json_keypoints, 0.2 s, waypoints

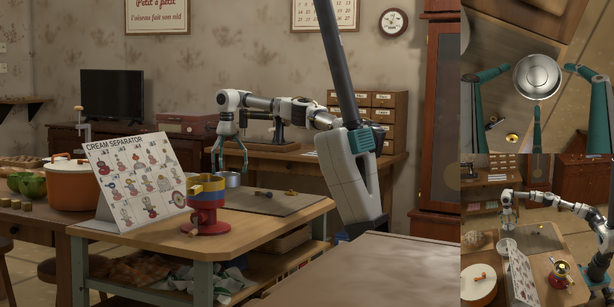R 789 -425 76, 0 0 -100, -17 -98 0, 132, tips 0 -73 200, 63 36 200, -63 36 200. Base. Camera -628 1770 526, 53 -83 -14, -84 -54 1
{"arm": {"points": [788.2, -424.4, 195.9, 801.7, -349.7, 75.8, 775.4, -499.7, 76.1], "thumb": [0.0, -72.5, 199.7], "index": [63.0, 36.3, 200.1], "middle": [-62.7, 36.3, 200.1]}, "base": [0.0, 0.0, 0.000]}

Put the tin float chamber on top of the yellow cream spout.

{"arm": {"points": [787.7, -424.3, 171.9, 801.3, -349.1, 51.8, 774.9, -500.1, 51.9], "thumb": [0.0, -72.6, 199.7], "index": [63.9, 36.2, 199.9], "middle": [-62.5, 36.2, 200.1]}, "base": [0.0, 0.1, 0.000]}
